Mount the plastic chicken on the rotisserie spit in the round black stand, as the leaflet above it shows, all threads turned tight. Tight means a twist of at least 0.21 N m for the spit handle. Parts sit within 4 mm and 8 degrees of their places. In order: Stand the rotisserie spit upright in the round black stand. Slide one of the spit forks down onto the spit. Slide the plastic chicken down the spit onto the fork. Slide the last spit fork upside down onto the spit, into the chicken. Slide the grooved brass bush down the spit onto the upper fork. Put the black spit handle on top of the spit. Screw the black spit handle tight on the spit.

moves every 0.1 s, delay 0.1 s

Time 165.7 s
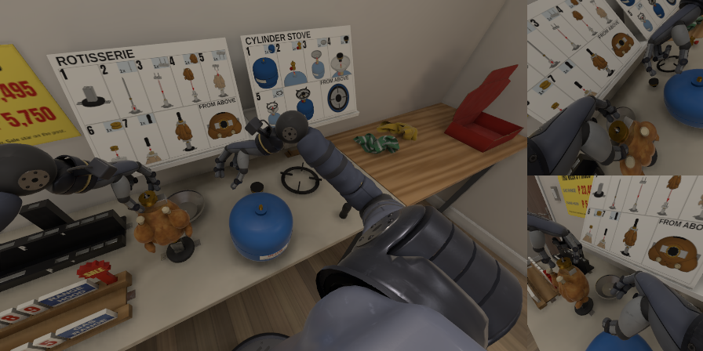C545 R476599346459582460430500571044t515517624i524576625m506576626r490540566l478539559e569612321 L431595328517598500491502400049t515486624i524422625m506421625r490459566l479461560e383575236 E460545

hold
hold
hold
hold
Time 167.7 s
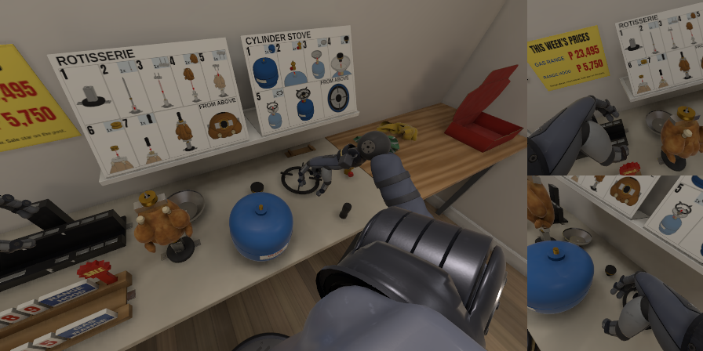C545 R545624359483597484430500571047t515516624i524578625m506578626r490540566l478539559e597613285 L389582297529587541557519420053t515487624i523419625m506419625r490459566l479461560e375572180 E460545

R547518509505500494500 L478500479504489496500
R547517509505500495500 L485500486502493497500
R546518510506500495500 L492500494501496498500
R546518509506500494500
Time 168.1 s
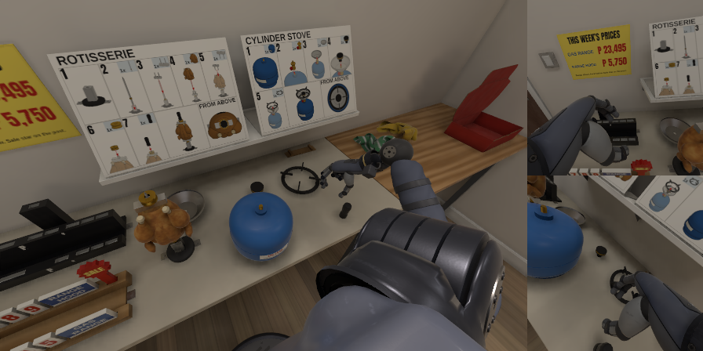C545 R566631364490599492430499571047t515516624i524578625m506578626r490540566l478539559e599612279 L380581289527583549568520430053t515487624i523419625m506419625r490459566l479461560e377569170 E460545

R544517509505500494500
R540515508504500495500
R530511506504500496500
R519507504503500497500
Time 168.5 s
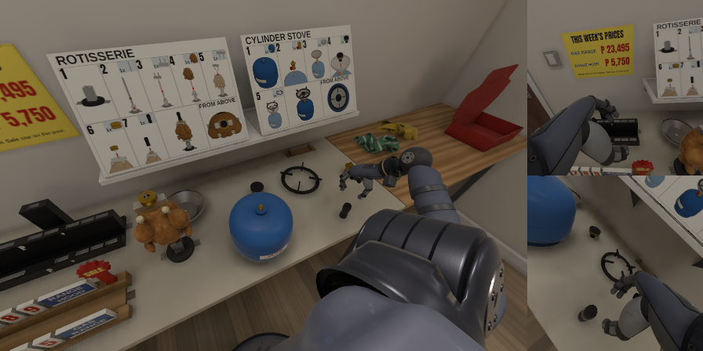C545 R584638367498600498430500571047t515516624i524578625m506578626r490540566l478539559e600611277 L380581289527582550569520430053t515487624i523419625m506419625r490459566l479461560e377569170 E460545

R509503502
hold
hold
hold
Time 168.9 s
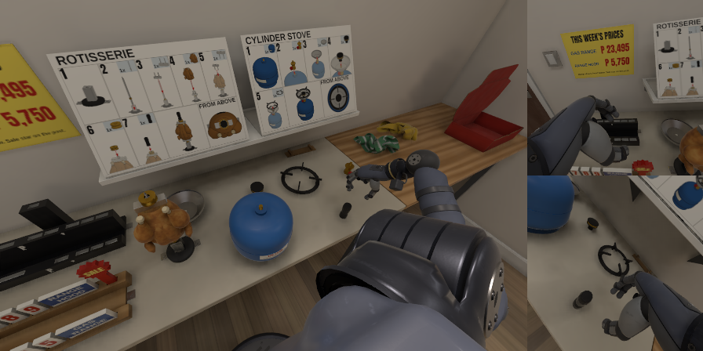C545 R588640368500600500430500571047t515516624i524578625m506578626r490540566l479539559e600611277 L380581289527582550569519430053t515487624i523419625m506419625r490459566l479461560e377569170 E460545

hold
R493506494
R487512488
R483516485
R483516485m500499500
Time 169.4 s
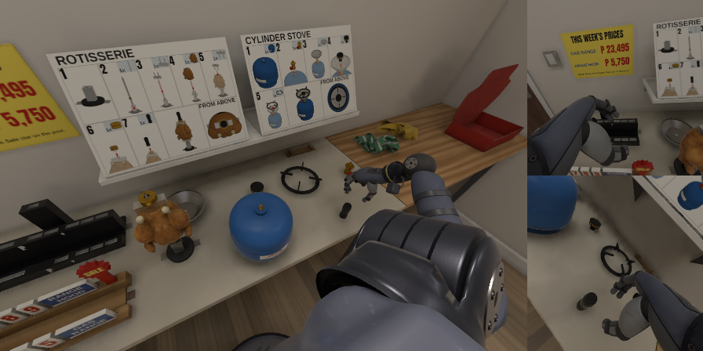C545 R584643365500600500430500571047t515516624i524578625m506578626r490540566l479539559e598613272 L380581289527582550569519430053t515487624i523419625m506419625r490459566l479461560e377569170 E460545

R487515488t500505500i500498500m500497499r500500499
R491513492499499500500t500503500i500497500m500496500r501500500
R495511495t500503500i500498500m500498500r500500499
R497509497t501509499i499495499m500496499r500500498l500500499
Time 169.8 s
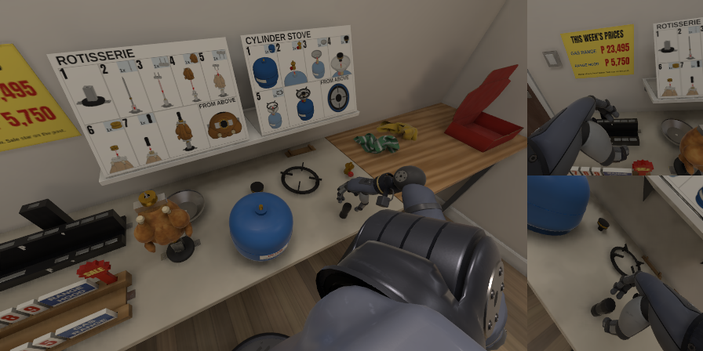C545 R579649360500600500429500571042t515519624i524576625m506575625r490540566l479539559e596616268 L380581289527582550569520430053t515487624i523419625m506419625r490459566l479461560e377569170 E460545

R498505498t500502500i500499500m500499500r499500500l501500500
Rt500508499i500496500m500495499r500500499l500500499
Rt499496501i500501501m500501501r500500501l500500501
Rt500501500i500497500m500497500l500500501
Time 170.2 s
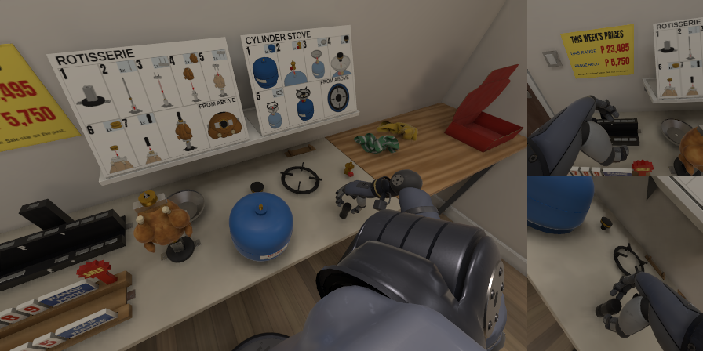C545 R578651360500600500429500571032t515525624i524573625m506571625r490540565l478539559e595616268 L380581289527582550569520430053t515487624i523419625m506419625r490459566l479461560e377569170 E460545

Rt500502501i500495500m500496501
hold
R500500500t500504500i500495500m500495500
Rt500505500i500495500m500494500
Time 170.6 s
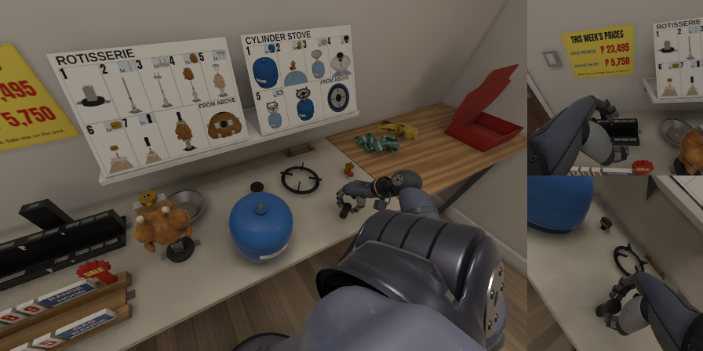C545 R578651360500600500429500571027t515526625i524568625m506568626r490540566l478539560e595616268 L380581289527582550569519430053t515487624i523419625m506419625r490459566l479461560e377569170 E460545

Rt499500500i500495500m500499500
Ri500495500
Rt500507498i500498499m500496498
Rt502515496i499496498m500493497r500500497l501500498
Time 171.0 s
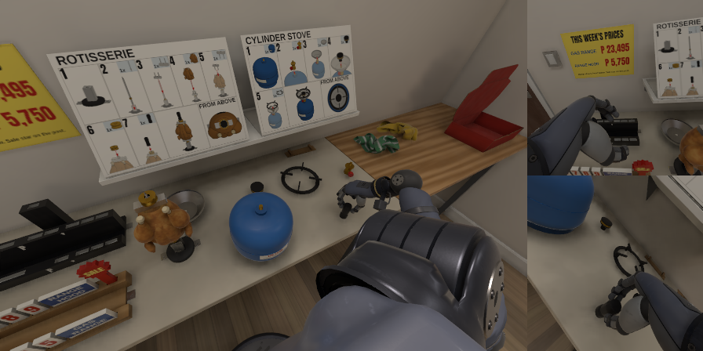C545 R578651360500600500429500571025t514526625i524564626m506566626r490540566l478539560e595616268 L380581289527582550569519430053t515487624i523419625m506419625r490459566l479461560e377569170 E460545

Rt502515496
Rr500500497l501500497
Ri499495499m500493498r500500497l501500497
hold
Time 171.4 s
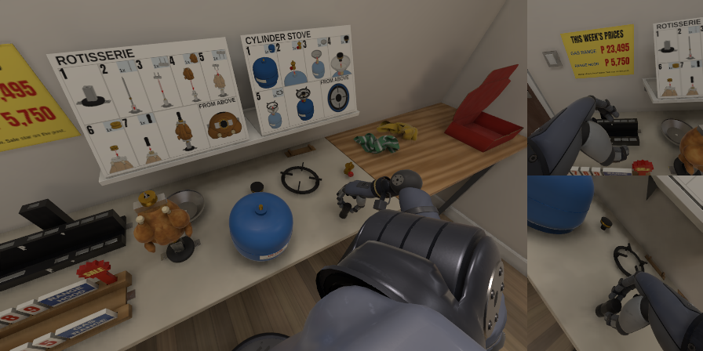C545 R578651360500600500429500571023t516528624i524565625m506566625r490540562l479539556e595616268 L380581289527582550569519430053t515487624i523419625m506419625r490459566l479461560e377569170 E460545

Rr500500497l500500498
Rt501513497r500500497l500500498
R500499500t501514496i499494498m500492497l500500498
R500492500r500501497l500501498
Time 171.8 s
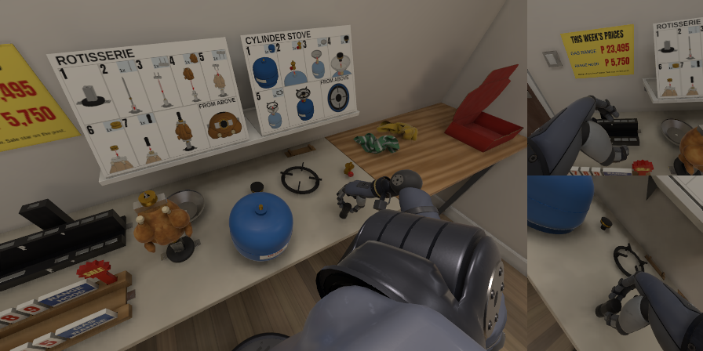C545 R578651360500600500429500571023t516528624i524565625m506566626r490540559l479539554e595616268 L380581289527582550569520430053t515487624i523419625m506419625r490459566l479461560e377569170 E460545

R498484500
R491479499500498499500t501515496l500501499e501498504
R482478498500496499500i499493498r500501499l500501499
R470475497501494500500
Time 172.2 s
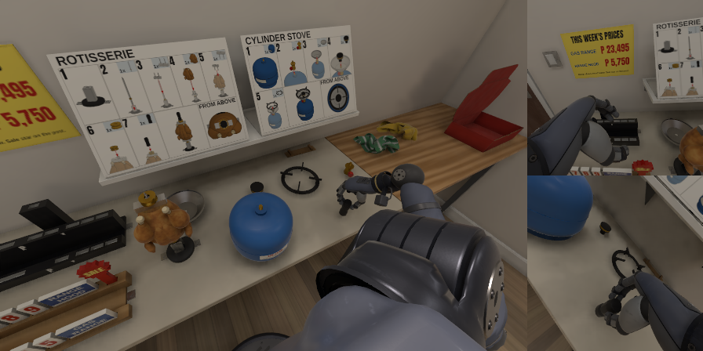C545 R574643359501600500428501569023t516528624i524565625m506566625r490541557l478540552e596615269 L380582289527582550569520430053t515487624i523419625m506419625r490459566l479461560e377569170 E460545

R461472496500492500500t501516495m500491496r500501499l500501499
R457470496500491500500t501517495r499502499l500501499
R457469496500490500500m500491497
R457469495500490500500
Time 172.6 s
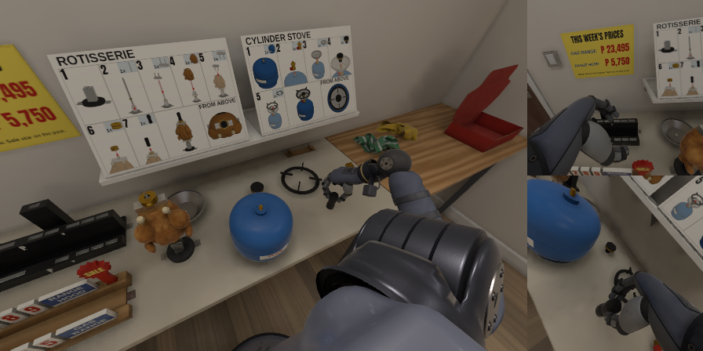C545 R557631358501600501419501559022t516528624i524565625m506566625r490543556l478542551e597614277 L380582289527582550569519430053t515487624i523419625m506419625r490459566l479461560e377569170 E460545

R456470495500491500500
R456471495500491500500
R456471494500490500500
R455471494500490500500
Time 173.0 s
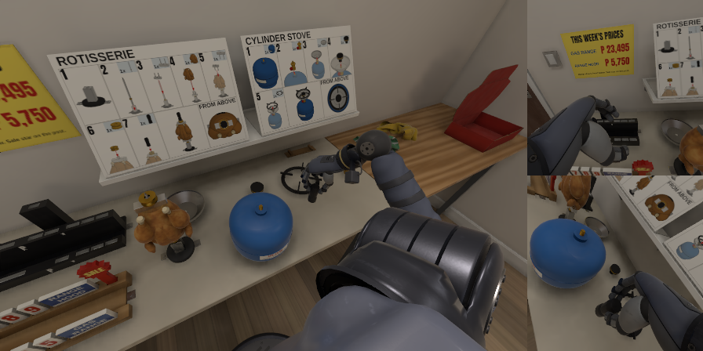C545 R538618356502600501412501547022t516528624i524565625m506566625r490543556l478542551e598609291 L380582289527582550569520430053t515487624i523419625m506419625r490459566l479461560e377569170 E460545

R455472494500491501500
R455473494500491501500
R453474493500490501500
R453475493500490500500
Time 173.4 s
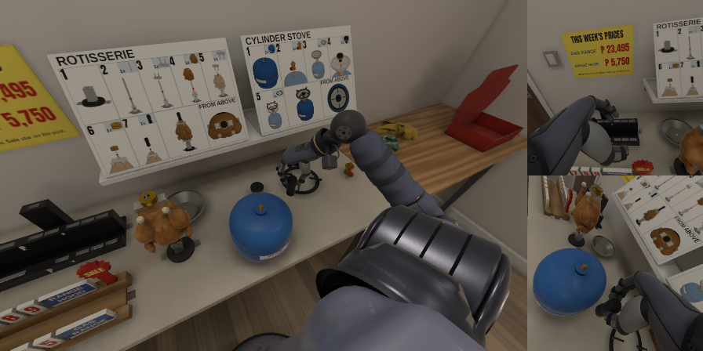C545 R518606353502600501406502534022t516528624i524565625m506566625r490543556l478542551e596600310 L380582289527582550569520430053t515487624i523419625m506419625r490459566l479461560e377569170 E460545

R453477492500491501500e485469544
R455479492500491501500e479474540
R456481492500492501500e470483537
R455481492499492501500e459495534
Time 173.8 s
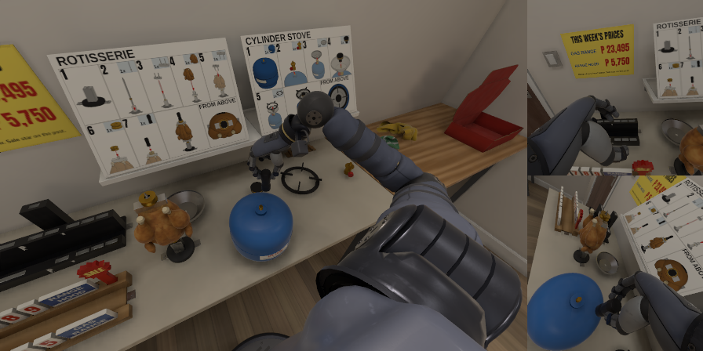C545 R499597350503600502402503521022t516528624i524565625m506566625r490543556l478542551e587588329 L380582289527582550569520430053t515487624i523419625m506419625r490459566l479461560e377569170 E460545

R452481492499491502500e447504531
R450481491500490502500e440506527
R450481490500490501500
R450481490500490501500
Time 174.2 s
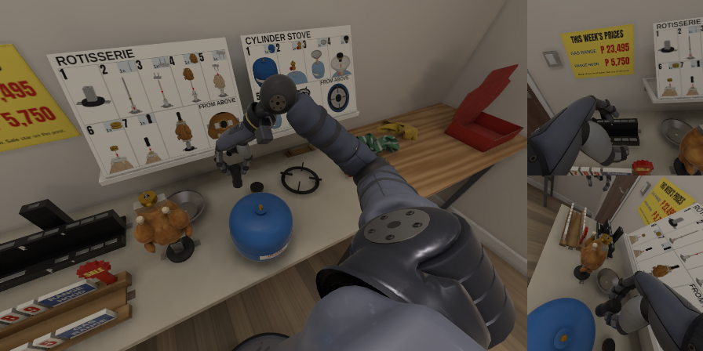C545 R478589346502600501400502507022t516528624i524565625m506566625r490543556l478542551e563589341 L380582289527582550569519430053t515487624i523419625m506419625r490459566l479461560e377569170 E460545

R451482489500490501500
R451482489500491501500
R451482490499491501500
R451483490499491501500
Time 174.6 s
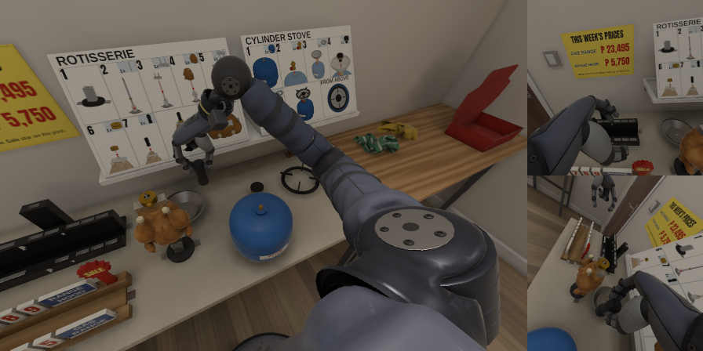C545 R456581342501600500400501493022t516528624i524565625m506566625r490543556l478542551e538585346 L380581289527582550569520430053t515487624i523419625m506419625r490459566l479461560e377569170 E460545

R451483489500491501500
R453483490500491501500
R456484490500491501500
R465488492500493501500
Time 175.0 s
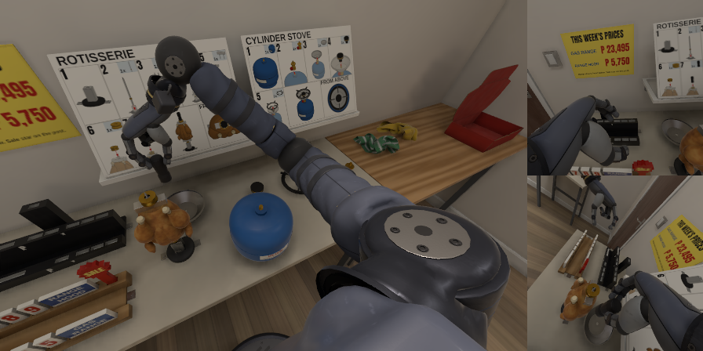C545 R436574338501600500402501479022t516528624i524565625m506566625r490543556l478542551e517578345 L380582289527582550569519430053t515487624i523419625m506419625r490459566l479461560e377569170 E460545

R476492495500496501500
R488495498500498501500
hold
hold
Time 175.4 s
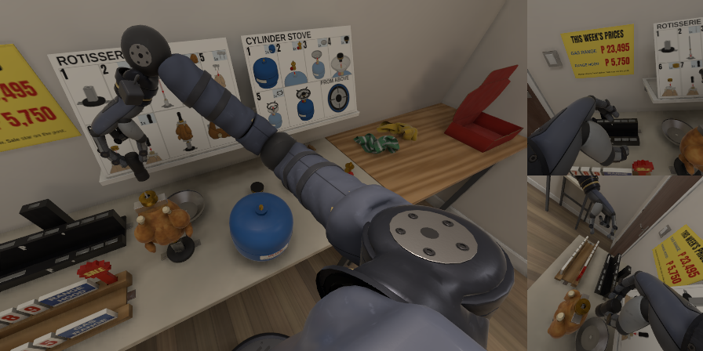C545 R429572336500600500403500475022t516528624i524565625m506566625r490543556l478542551e511575344 L380582289527582550569519430053t515487624i523419625m506419625r490459566l479461560e377569170 E460545

hold
R503500490
R506501480
R507501478
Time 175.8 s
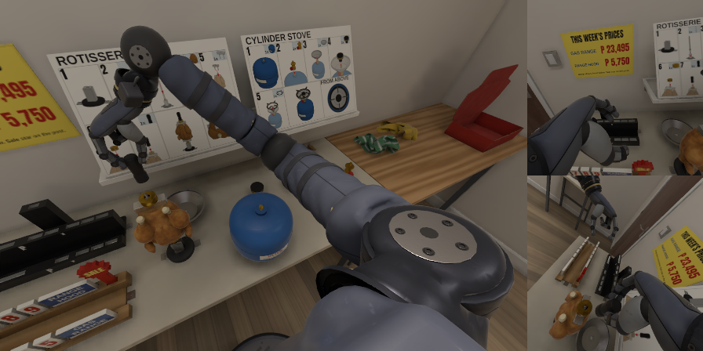C545 R430572332500600500403500475022t516528624i524565625m506566625r490543556l478542551e512576344 L380582289527582550569519430053t515487624i523419625m506419625r490459566l479461560e377569170 E460545

R506501483
R504504490
R502506497 L500500500
R500504500
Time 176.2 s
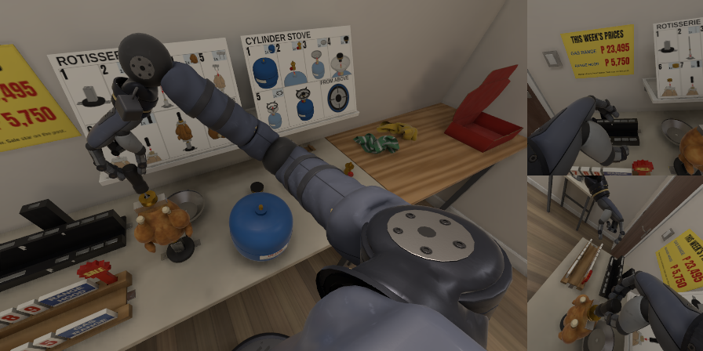C545 R432574327500600500403500475022t516528624i524565625m506566625r490543556l478542551e512579343 L380582289527582550569519430053t515487624i523419625m506419625r490459566l479461560e377569170 E460545

hold
hold
hold
R500498500
R500496501
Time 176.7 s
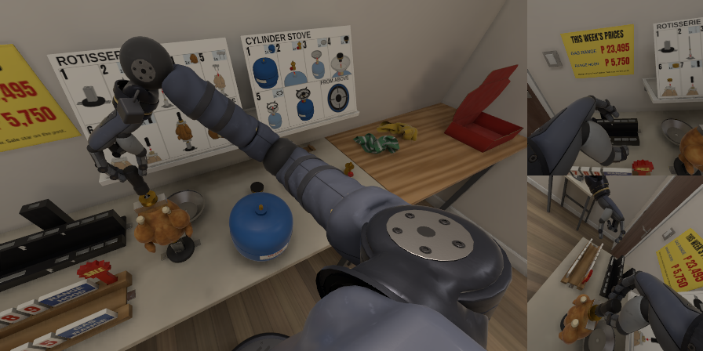C545 R431574327500600500403500475022t516528624i524565625m506566625r490543556l478542551e512579343 L380582289527582550569519430053t515487624i523419625m506419625r490459566l479461560e377569170 E460545

R500499501
R500504500
R501508500
R501510500
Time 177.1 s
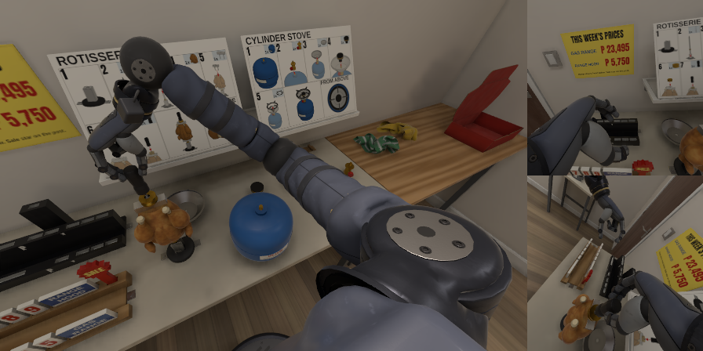C545 R431575328500600500403500475022t516528624i524565625m506566625r490543556l478542551e513579343 L380582289527582550569519430053t515487624i523419625m506419625r490459566l479461560e377569170 E460545

R500512500
R500511500
hold
hold
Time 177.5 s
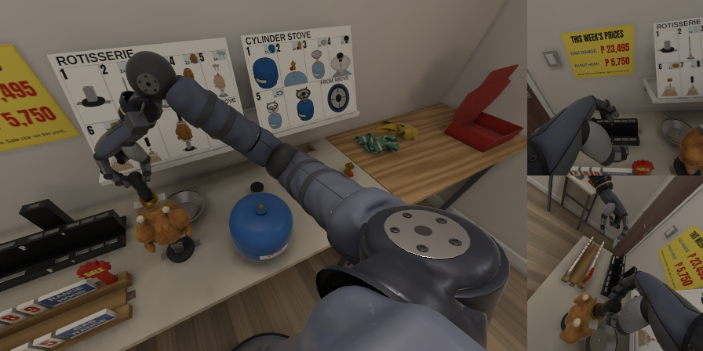C545 R431579328500600500403500475022t516528624i524565625m506566625r490543556l478542551e514582343 L380582289527582550569520430053t515487624i523419625m506419625r490459566l479461560e377569170 E460545

R500501500
R500501500499502500500t500517495m499490496
R500501500499515500500t500518495
R500501500500531500500t501518495
R501501500500543500500
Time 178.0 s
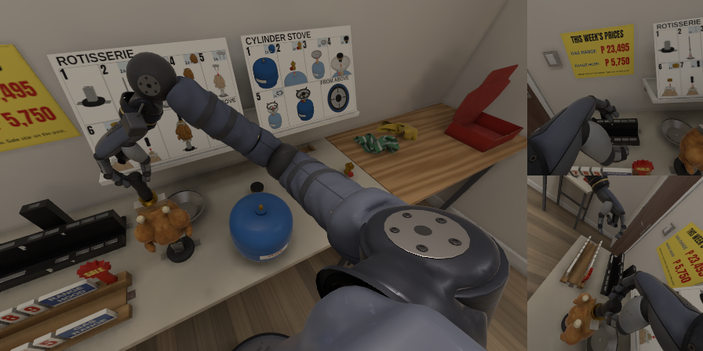C545 R431579327500600499401500490022t515528624i524565625m506566625r490543556l478542551e515582343 L380582289527582550569519430053t515487624i523419625m506419625r490459566l479461560e377569170 E460545

R500501499500550500500i499493498e491493499
R499501499500553500500e490472505
R499501499500554500500e490454509
R500501500500554500500e484446505
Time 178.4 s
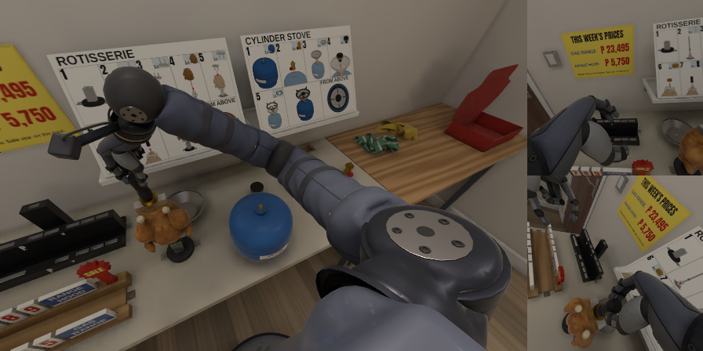C545 R431579327500600499419500559022t515528624i524565625m506566625r490543556l478542551e511571345 L380582289527582550569520430053t515487624i523419625m506419625r490459566l479461560e377569170 E460545

R499501500500553499500e476441497
R499502499500553499500e476427491 Le500499499
R499502500500554500500e477422483
R500501501500555500500e476431474
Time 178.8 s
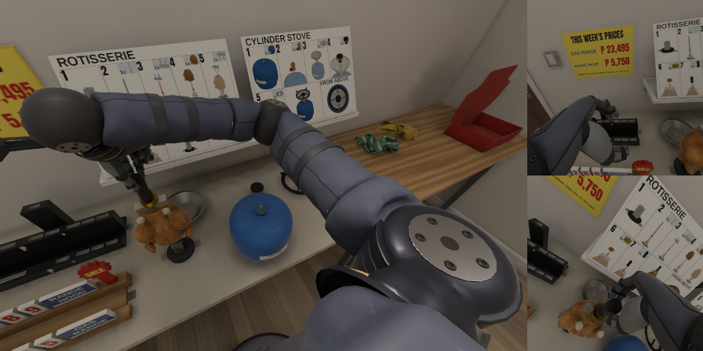C545 R431580327500600500485500599022t515528624i524565625m506566625r490543556l478542551e502542342 L380582289527582550569520430053t515487624i523419625m506419625r490459566l479461560e377569170 E460545

R500501501500554500500e473445467
R499501501500553500500e472459465
R499501500500553499500e473471465
R500502500500553499500e475480466
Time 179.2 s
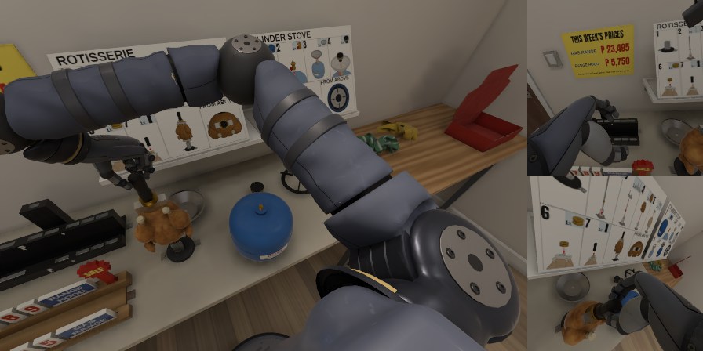C545 R431579327500600500561500579022t515528624i524565625m506566625r490543556l478542551e490523327 L380581289527582550569520430053t515487624i523419625m506419625r490459566l479461560e377569170 E460545

R500501500500552500500e478487469
R500501500500547500500e482493475
R500502500499538500500e485494478
R500501500499522500500
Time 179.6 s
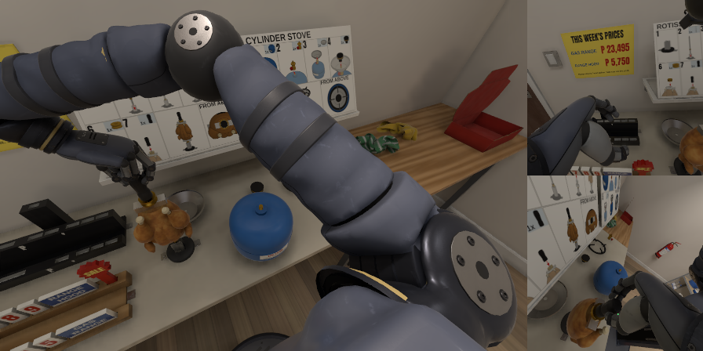C545 R431579328500600501598499518022t515528624i524565625m506566625r490543556l478542551e482518316 L380582289527582550569520430053t515487624i523419625m506419625r490459566l479461560e377569170 E460545

Re497498494
hold
hold
R501501500500500500500t502514496i499494498m500492497
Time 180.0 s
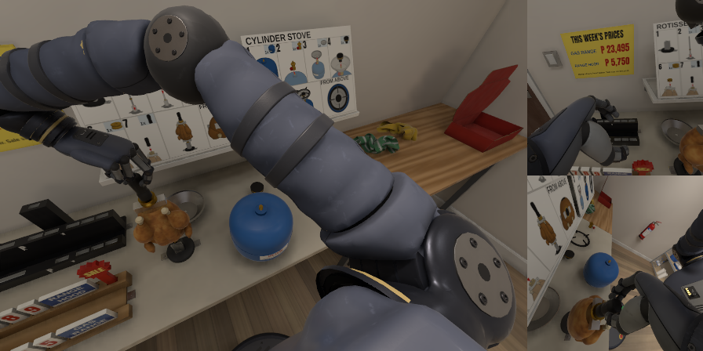C545 R431579327500600500600500506022t515528624i524565625m506566625r490543556l478542551e481518314 L380582289527582550569519430053t515487624i523419625m506419625r490459566l479461560e377569170 E460545

Rt501505499i500498500m500497499
R500501500500497500500t500499500i500501500m500501500
R500502500500484500500t500498500i500502500m500502500e505502508
R501502500500468500500t500497500i500503500m500503500e511503517
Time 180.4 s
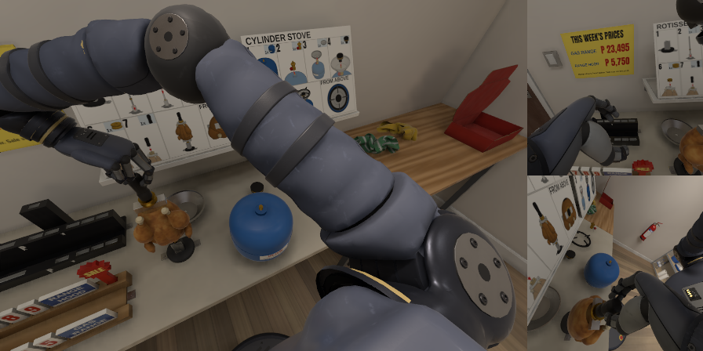C545 R431580328500600500599500516026t515526624i524566625m505567625r490543556l478542551e482518315 L380582289527582550569519430053t515487624i523419625m506419625r490459566l479461560e377569170 E460545

R501501501500456500500t499496500i500504500m500504500e518506525
R500498501500449500500t500495500i500505500m500505500r500498504l501498504
R500498501500446501500r500499504l500499503e526482513
R500499500500445501500t500498500m501502500r500498507l501498506
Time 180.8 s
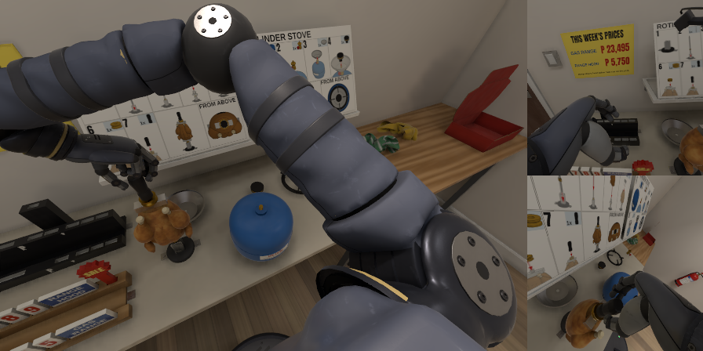C545 R431580328500600500564500577036t515522624i524571625m506572625r490541559l478540553e491515323 L380581289527582550569519430053t515487624i523419625m506419625r490459566l479461560e377569170 E460545

R501500500500445500500l500499503
R500500500500445500500r500500504l500500503
R500500501500445500500r500500502l500500502
R500500501500445500500r500500502
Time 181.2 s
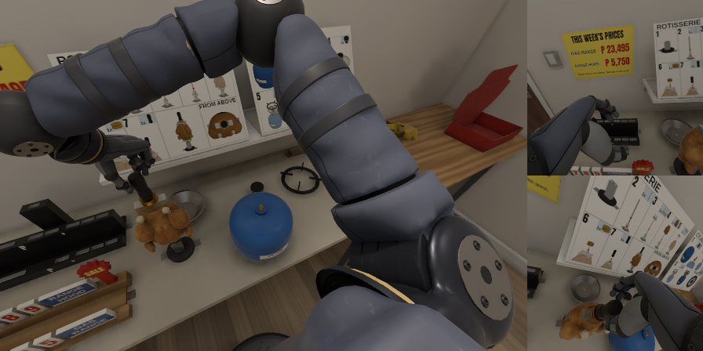C545 R430579328500600500486500599037t515521624i524572625m506573625r490541564l478540557e507513333 L380581289527582550569519430053t515487624i523419625m506419625r490459566l479461560e377569170 E460545

R501500500500445500500e545511526
R500500499500446500500r500500502l501500501
R500500500500449500500r500500501
R500501501499451500500l501500501e533523518
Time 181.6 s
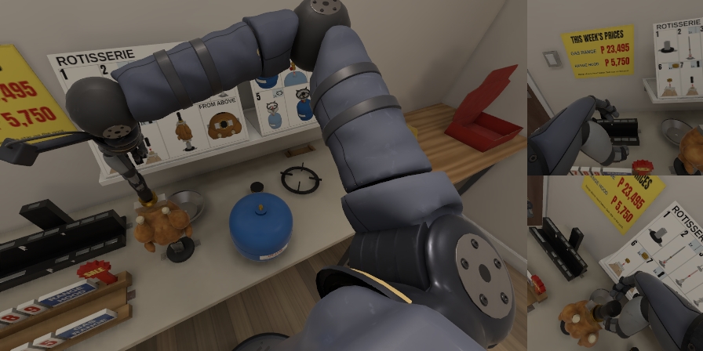C545 R430579328500600501419500559037t515521624i524572625m507573625r490541566l479539559e525520343 L379581289527582550569520430053t515487624i523419625m506419625r490459566l479461560e377569170 E460545

R500501501499454500500
R500500501499456501500
R500501500499458500500e507524509
R500501500499459500500
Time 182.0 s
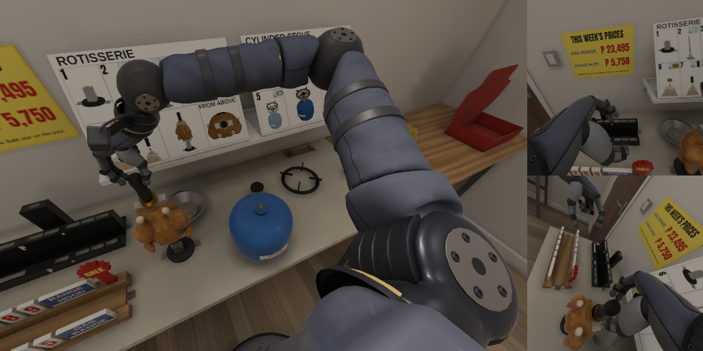C545 R430579327500600500400500496037t515521624i524572625m507573625r490541566l479539559e532530348 L379581289527582550569519430053t515487624i523419625m506419625r490459566l479461560e377569170 E460545

R499500500500459500500e490523505
R500501500500456500500
R500500499500452500500
R500501499500448500500e463519495
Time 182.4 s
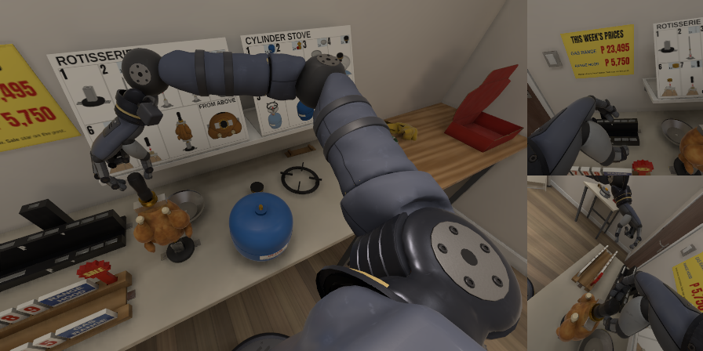C545 R430579327501600500423500437037t515521624i524572625m507573625r490541566l479539559e525540349 L380581289527582550569520430053t515487624i523419625m506419625r490459566l479461560e377569170 E460545

R500500499500445500500
R500500499500444500500
R501501499500445500500e448501478
R501501500500449500500t500502500m500499500
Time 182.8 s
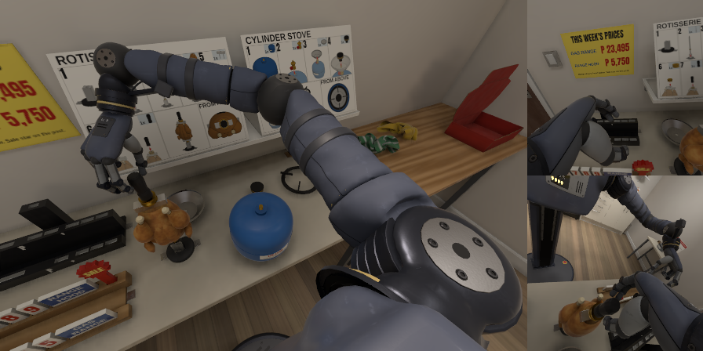C545 R431579327500600499493499400037t515521624i524572625m507573625r490541566l479539559e505544343 L380581289527582550569519430053t515487624i523419625m506419625r490459566l479461560e377569170 E460545

R501499500501459500500t501514497i499494499m500493498r500500498l500500499
R501500500501467500500t500502500i500499500m500498500r500499500l500499500e472493481
R501500500501471500500t501515497i499493499m499492498r500500499l500500499e479478481
R501500499501472500500t502519494i499491498m499491497r500500497l501500497e481463477
